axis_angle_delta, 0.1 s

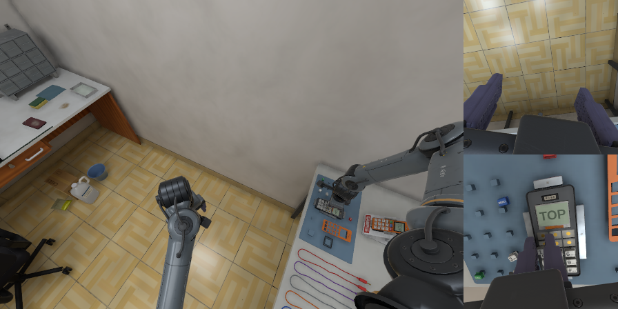R 139 -635 842, -5 -20 -98, -35 92 -17, 12. L 456 -80 1074, 0 0 -100, 0 -100 0, 94. Base. Camera 213 -49 1730, 43 -39 -82, -68 -74 0

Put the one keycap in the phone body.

right position: 0.0 0.0 0.0; rotation: -0.29 0.76 0.59 0.5; gripper: 0.9
left position: 0.0 0.0 0.0
base: 0.0 0.0 0.0
